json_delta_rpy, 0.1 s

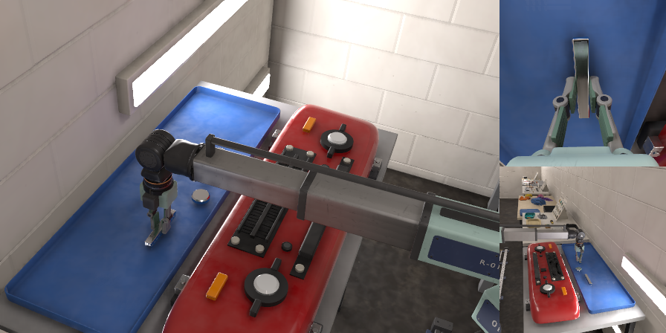R 623 -668 7, 0 0 -100, -66 75 0, 17. Base. Camera 917 268 1006, -38 -67 -64, -89 45 6

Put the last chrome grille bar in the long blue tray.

{"arm": {"grip": 0.31}}
